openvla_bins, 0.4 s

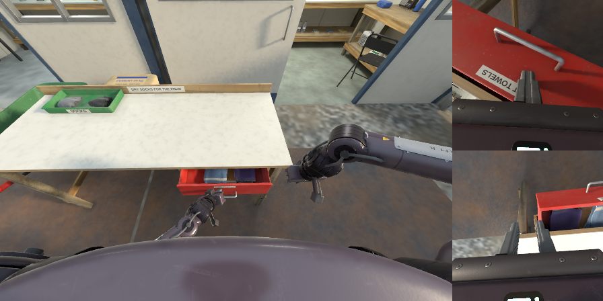R 267 120 597, 0 43 90, -100 0 0, 26. L -34 209 773, 31 -13 94, -91 25 34, 0. Base. Head 0 54. Camera 1507, 0 -58 -81

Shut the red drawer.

128 128 128 128 128 128 60 128 111 141 128 128 128 1 128 128 128 128 128
